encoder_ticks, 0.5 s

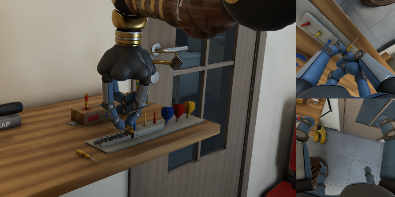R joints 39 -8 -13 117 30 -85 78, 592 -309 250, 56 31 -77, -5 -91 -40, 195, tips 0 -110 179, 109 0 179, 0 109 179, -109 0 179. L joints 6 -1 -5 93 -1 -90 20, 536 250 59, 2 1 -100, -93 -36 -2, 0, tips 0 -20 148, 14 0 180, 0 24 106, -13 0 179. Torso joints 741. Base. Camera -262 566 363, 87 -41 -28, -41 -91 4
2489,1957,1897,3382,2388,1082,2939,195,0,-110,179,109,0,179,0,109,179,-109,0,179,2111,2035,1995,3106,2039,1019,2277,0,0,-20,148,14,0,180,0,24,106,-13,0,179,741,0,0,2048

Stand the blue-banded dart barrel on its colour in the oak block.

2489,1958,1896,3381,2387,1082,2940,195,0,-110,179,109,0,179,0,109,179,-109,0,179,2072,1985,1958,3187,1907,1220,2356,0,0,-22,144,13,0,179,0,24,108,-11,1,179,741,0,0,2048
